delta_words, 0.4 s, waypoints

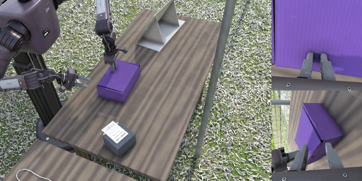R -326 1014 1022, 80 54 24, -50 84 -22, 35. L -190 1052 1174, 0 100 0, -32 0 -95, 15. Base. Camera 1156, -4 73 68, 100 6 0

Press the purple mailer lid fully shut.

R right 9 up 12 near 86 tipaway 3 cw 14 tipright 10 L right 1 down 1 away 1 tipaway 0 B500500500
